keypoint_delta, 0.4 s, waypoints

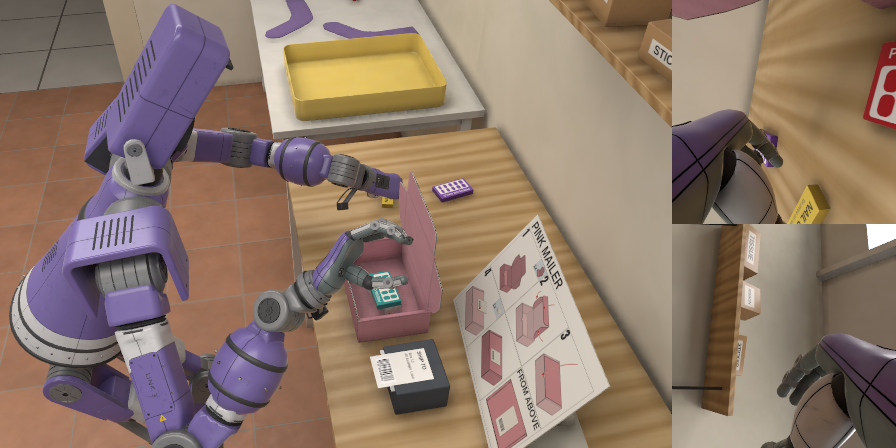R 92 736 718, 92 -20 -34, 12 -67 73, 46, tips 15 16 124, 21 78 126, 4 77 125, -12 78 122. L 123 1136 1344, 9 78 62, -99 -1 15, 48, tips 15 -4 125, 15 -90 125, 6 -44 74, -10 -41 66. Base. Camera 1985, -1 68 74, 100 1 0

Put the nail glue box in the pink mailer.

R502500502501513502503503506t500500500i500500500m500500499r500500500 L499509499508494505499494505t500500500i500500500m500500500r500500500 B500500500
